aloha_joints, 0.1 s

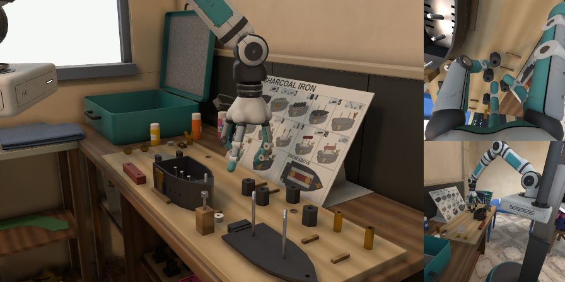R joints 1 48 90 0 42 11, 651 -10 116, 0 0 -100, 98 -21 0, 40, tips 0 -28 147, 111 -36 131, 16 23 147, -16 23 147, -109 -35 133. Torso joints 768. Base. Camera 473 -900 428, 10 95 -29, 99 -10 -1
[0.017, 0.839, 1.566, -0.005, 0.736, 0.197, 0.25, 0.000, -0.028, 0.147, 0.111, -0.036, 0.131, 0.016, 0.023, 0.147, -0.016, 0.023, 0.147, -0.109, -0.035, 0.133, 0.768, 0.000, 0.000, 0.000]

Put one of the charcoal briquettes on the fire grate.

[0.015, 0.861, 1.556, -0.005, 0.724, 0.199, 0.26, 0.000, -0.028, 0.147, 0.113, -0.037, 0.129, 0.016, 0.023, 0.147, -0.017, 0.023, 0.147, -0.113, -0.036, 0.129, 0.768, 0.000, 0.000, 0.000]
